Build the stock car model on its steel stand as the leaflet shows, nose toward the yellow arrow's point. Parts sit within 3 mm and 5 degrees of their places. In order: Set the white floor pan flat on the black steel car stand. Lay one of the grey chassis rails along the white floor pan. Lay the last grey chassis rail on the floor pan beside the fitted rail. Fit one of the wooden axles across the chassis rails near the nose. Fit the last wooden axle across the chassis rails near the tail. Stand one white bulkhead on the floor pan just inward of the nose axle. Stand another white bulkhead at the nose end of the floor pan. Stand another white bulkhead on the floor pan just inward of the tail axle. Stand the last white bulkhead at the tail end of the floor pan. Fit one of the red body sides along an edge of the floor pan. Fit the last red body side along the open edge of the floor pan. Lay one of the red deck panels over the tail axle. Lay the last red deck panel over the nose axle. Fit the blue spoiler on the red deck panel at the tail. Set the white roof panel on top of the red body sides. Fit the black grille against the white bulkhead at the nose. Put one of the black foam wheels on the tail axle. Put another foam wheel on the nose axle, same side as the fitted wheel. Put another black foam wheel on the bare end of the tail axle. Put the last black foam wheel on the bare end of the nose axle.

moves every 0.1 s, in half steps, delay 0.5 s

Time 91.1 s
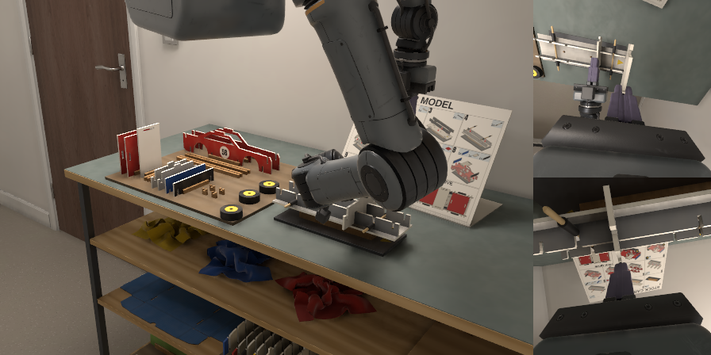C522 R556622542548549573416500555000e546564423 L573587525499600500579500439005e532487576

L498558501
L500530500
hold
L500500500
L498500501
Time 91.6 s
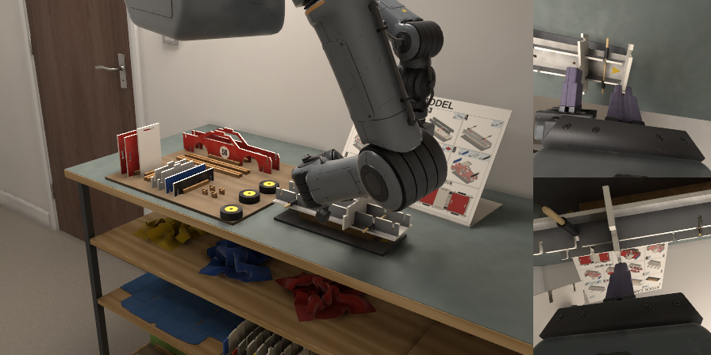C522 R556622543548549573416500555000e546564423 L573616525499600500579500439005e532506569

hold
hold
hold
hold
hold
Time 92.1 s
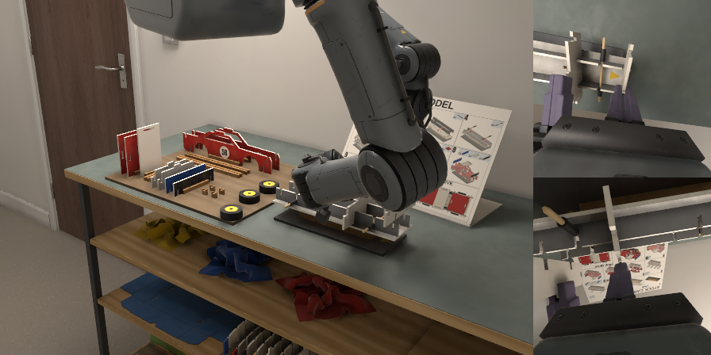C522 R556622543548549573416500555000e546564423 L574621525500600500579500439005e532508568

L500506500
L500512500
L499516498
L497516499
L498516501
L500516500
L499512498
L499508498
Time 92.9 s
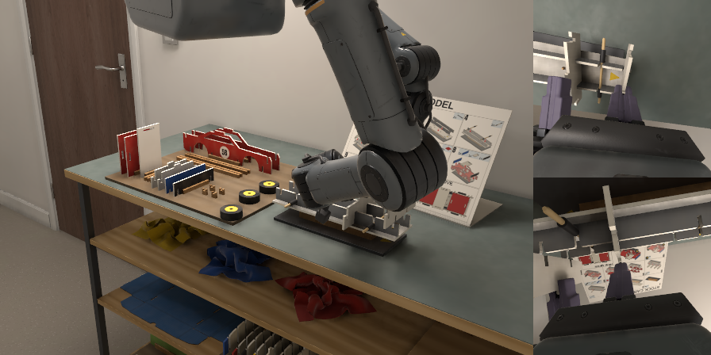C522 R556622543548549573416500555000e546564423 L574623525500600500579500439005e531510567

L499508498
L499508498
Le497510502
hold
hold
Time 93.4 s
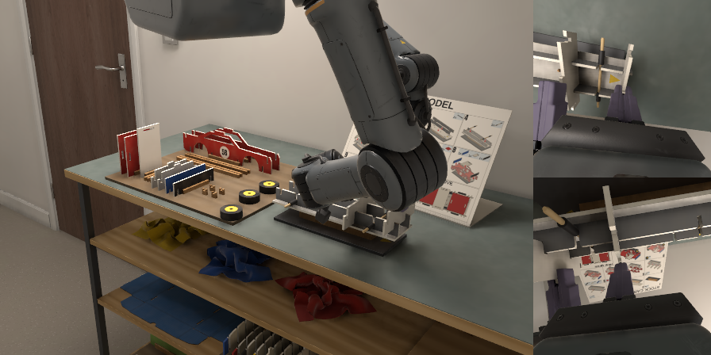C522 R556622543548549573416500555000e546564423 L574627525500600500579500439005e531512566

hold
L500506500
L500512500
L499512498
L499510498
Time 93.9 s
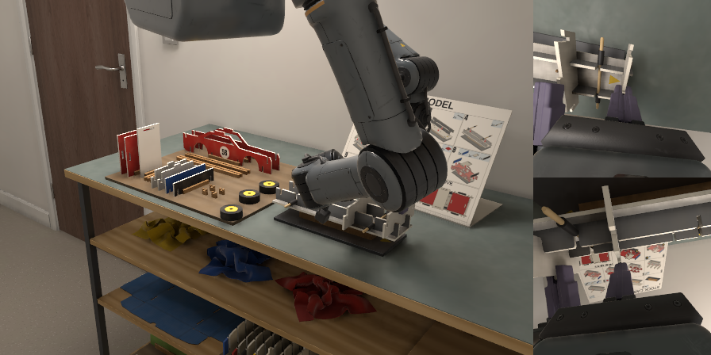C522 R556622543547549573416500555000e546565423 L573628525500600500579500439005e531514566

hold
L499502498500500500514
hold
hold
hold
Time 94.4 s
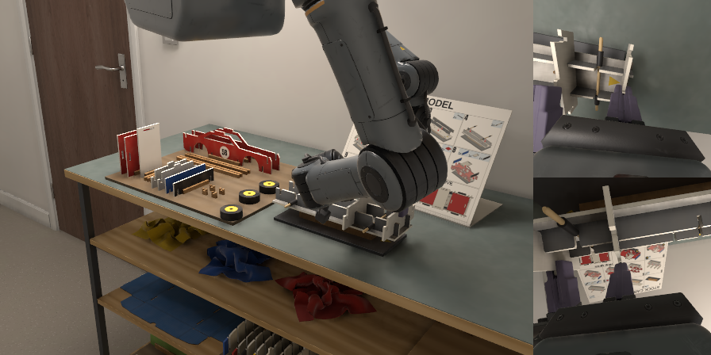C522 R556622543548549573416500555000e546565423 L574630525500600500579500439005e530515565

hold
hold
hold
hold
hold
hold
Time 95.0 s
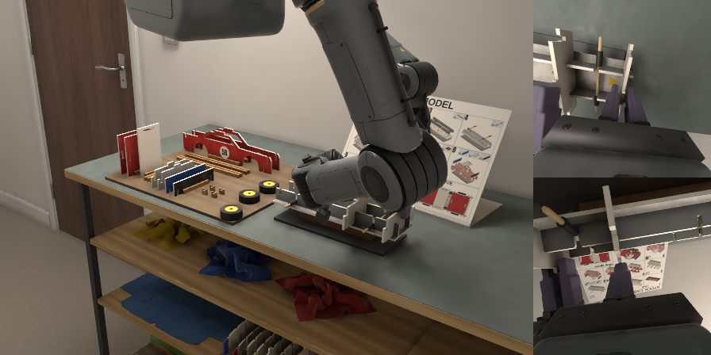C522 R556622543548549573416500555000e546565423 L573630525500600500579500439019e530516565

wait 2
L498474501
L498444501
L497420502
L489410505500500500497
L463432523
L432466543e470466576
L413492553e460480579
L410504557
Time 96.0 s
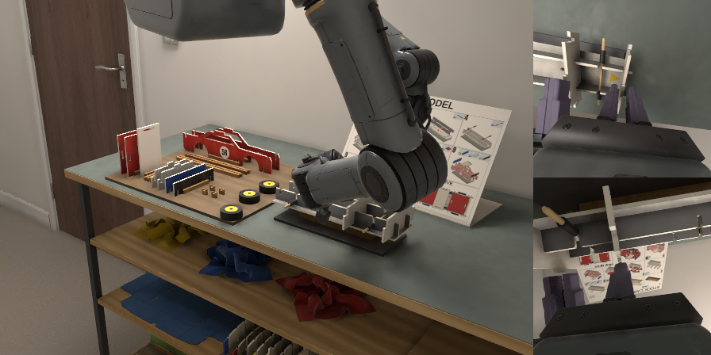C522 R556622543548549573416500555000e546565423 L573619526500600500579500439019e531509570

L409510555
L410510557
L410510557
L412508556e440492559
L412508556
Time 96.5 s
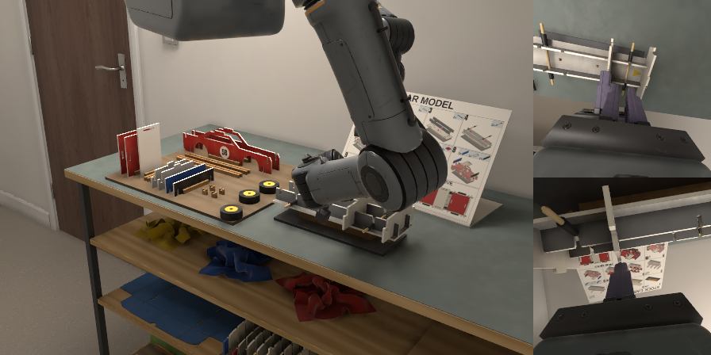C522 R556622543547549573416500555000e546565423 L556610537501600500579499439016e523501590

L412508556
L410508557e405512560
L412508556e385526558
L410510557e377522549
L410508557e373514538
